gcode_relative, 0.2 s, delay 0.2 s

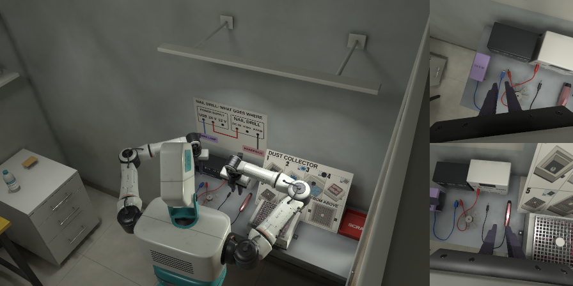R 467 -54 164, 29 7 -96, -12 -99 -10, 26. L 550 191 140, 18 9 -98, 33 -94 -3, 21. Base. Camera -658 -490 1494, 69 33 -65, 37 -93 -7

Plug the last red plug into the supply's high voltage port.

T1 G91 G1 X-34.3 Y-26.7 Z4.6
T2 G91 G1 X7.0 Y-3.6 Z-23.5 A0.1 B-0.9 C1.3 S20.6
